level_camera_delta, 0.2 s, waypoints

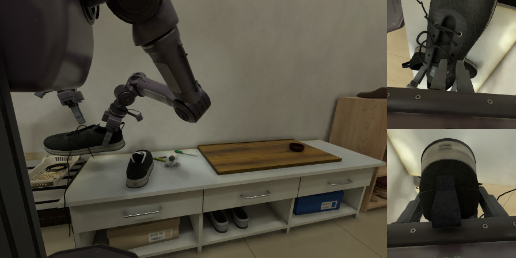R -365 240 752, -47 88 12, 25 26 -93, 81. L -460 168 744, 34 94 -1, -34 13 93, 14. Base. Camera 808, 1 25 97, 100 -2 0

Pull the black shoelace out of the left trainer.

R499499499500502501490 L505516500501510501500 B500500500
